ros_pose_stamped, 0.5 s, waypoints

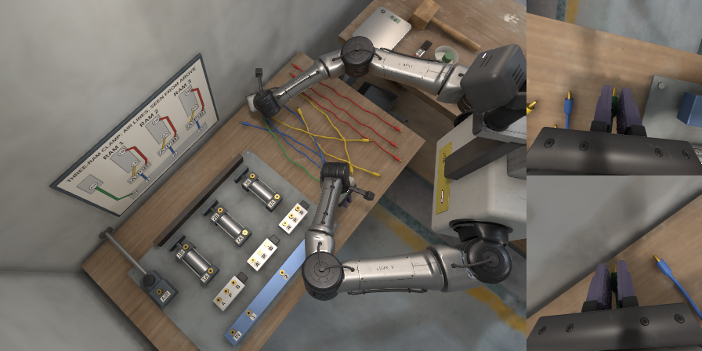R 716 -266 59, 38 -55 -74, -83 -56 0, 11. L 319 69 58, -40 20 -89, 45 89 0, 11. Base. Camera 540 390 1170, 7 -30 -95, -98 -22 0
right_pose: {position: {x: 0.7159, y: -0.2657, z: 0.0593}, orientation: {x: 0.825, y: -0.437, z: 0.316, w: 0.166}}
right_gripper: {position: 0.0115}
left_pose: {position: {x: 0.3186, y: 0.0691, z: 0.0583}, orientation: {x: -0.228, y: -0.946, z: -0.053, w: 0.225}}
left_gripper: {position: 0.0112}
base: {forward: 0.0000, left: 0.0000, turn_left: 0.000}

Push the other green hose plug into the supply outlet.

right_pose: {position: {x: 0.6851, y: -0.2693, z: 0.1209}, orientation: {x: 0.750, y: -0.637, z: 0.134, w: 0.112}}
right_gripper: {position: 0.0001}
left_pose: {position: {x: 0.3395, y: 0.0549, z: 0.1383}, orientation: {x: -0.247, y: -0.965, z: -0.020, w: 0.084}}
left_gripper: {position: 0.0000}
